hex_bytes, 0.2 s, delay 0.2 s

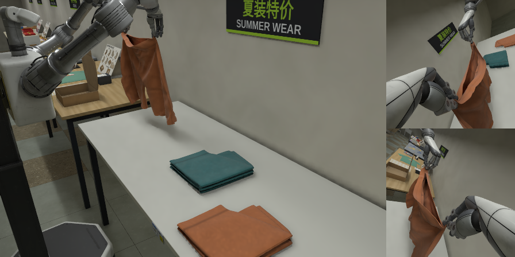R -195 218 1658, 2 99 14, 11 -14 98, 0, tips 21 60 129, 31 62 138, 5 46 130, -11 49 129. L -402 218 1944, 14 99 -3, -96 14 24, 0, tips 17 -40 135, 26 -53 135, 9 -55 136, -11 -51 132. Base. Camera 1587, -2 40 92, 100 4 0

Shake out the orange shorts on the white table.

7D9839782800800800FFF8008008008008008008008008008008008007D77CB783800800800FFF800800800800800800800800800800800800800800800
